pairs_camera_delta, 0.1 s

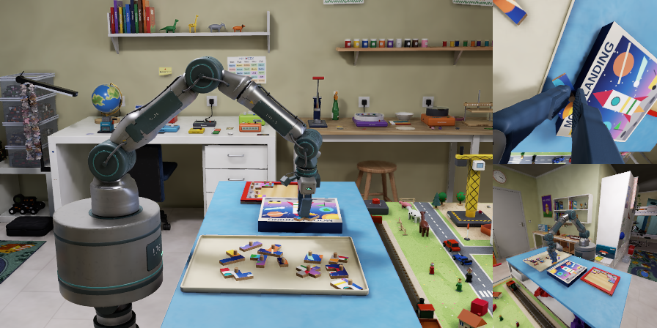R 184 155 1844, -2 87 49, -7 -49 87, 10. Base. Camera 1475, -1 -97 -24

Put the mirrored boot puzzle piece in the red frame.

position x=-2 y=-17 z=+67 rotation rx=+0.1 ry=+6.4 rz=+1.1 grip=-1 | base forward=+0 left=+0 turn_left=+0.0
